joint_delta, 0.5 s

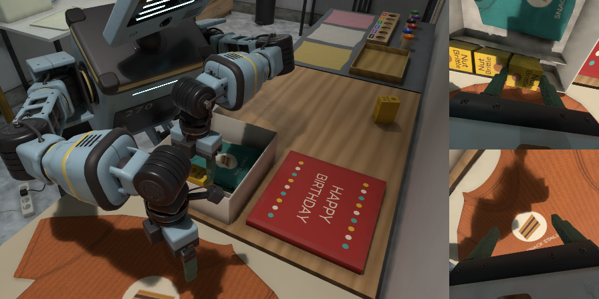R joints 137 26 -90 61 -83 99 -54, 656 -220 121, -1 0 -100, 100 -1 -1, 100. L joints 142 3 -91 84 106 -91 15, 485 -61 118, 0 -1 -100, 91 41 -1, 60. Torso joints 264. Base. Camera 1011 -360 683, -63 45 -64, 59 81 0

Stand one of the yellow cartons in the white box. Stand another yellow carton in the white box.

L492501496506492507503497
